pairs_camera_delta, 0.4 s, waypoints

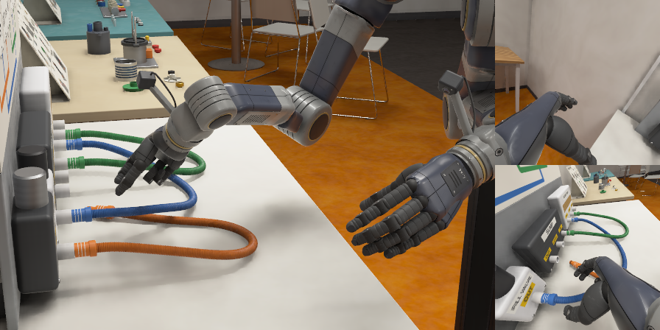R -215 33 1367, -65 76 5, -10 -16 98, 58, tips 15 11 124, 24 84 126, 7 83 126, -10 41 66, -22 39 59. L 147 65 998, -82 47 32, 25 -20 95, 96, tips 15 12 123, 21 -106 124, 4 -106 125, -13 -107 122, -28 -104 102. Base. Camera 609, 0 -94 -34

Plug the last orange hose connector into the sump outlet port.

R: position x=+0 y=+1 z=+58 rotation rx=+13.0 ry=+14.0 rz=-0.3 grip=+1 thumb thumb_x=+0 thumb_y=-1 thumb_z=+1 index index_x=+0 index_y=+0 index_z=+0 middle middle_x=+0 middle_y=+0 middle_z=+0 ring ring_x=+0 ring_y=+0 ring_z=+0 little little_x=+1 little_y=+0 little_z=+0 | L: position x=+0 y=+0 z=+0 | base forward=+0 left=+0 turn_left=+0.0
